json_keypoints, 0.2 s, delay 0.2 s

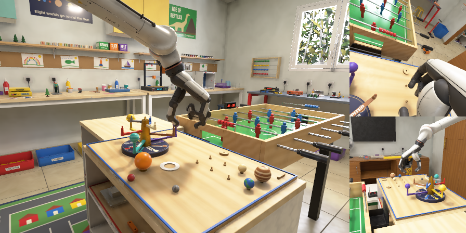R 743 -104 911, -12 10 -99, 91 -38 -15, 34, tips 22 28 161, 22 105 163, 9 62 105, -14 57 93, -30 55 85. Base. Camera 292 -677 1101, 56 80 -21, 82 -57 2
{"arm": {"points": [756.9, -115.9, 1029.2, 718.0, -93.7, 914.6, 767.2, -114.4, 906.6], "thumb": [21.6, 28.2, 161.0], "index": [22.1, 105.0, 162.9], "middle": [9.0, 61.9, 105.0], "ring": [-13.7, 57.3, 93.3], "little": [-30.3, 55.3, 84.8]}, "base": [0.0, 0.0, 0.000]}

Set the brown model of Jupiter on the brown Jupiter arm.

{"arm": {"points": [786.5, -223.8, 1010.7, 754.0, -204.6, 893.6, 802.4, -228.3, 888.8], "thumb": [21.2, 28.2, 161.4], "index": [22.2, 104.9, 162.4], "middle": [9.0, 61.6, 104.4], "ring": [-13.8, 57.5, 93.1], "little": [-29.5, 55.4, 84.4]}, "base": [0.1, -0.2, 0.000]}
